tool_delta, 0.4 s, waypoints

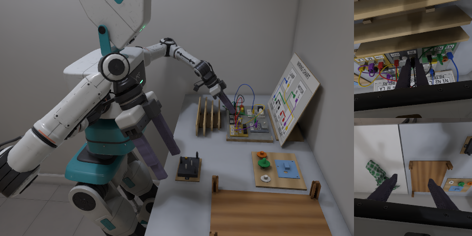R -42 423 567, 41 90 -13, 31 0 95, 89. L 245 640 1257, 57 82 -8, 14 0 99, 12. Base. Camera 699, -2 47 88, 100 5 0

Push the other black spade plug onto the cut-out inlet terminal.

R500500500 L507501510500500500488 B500500500
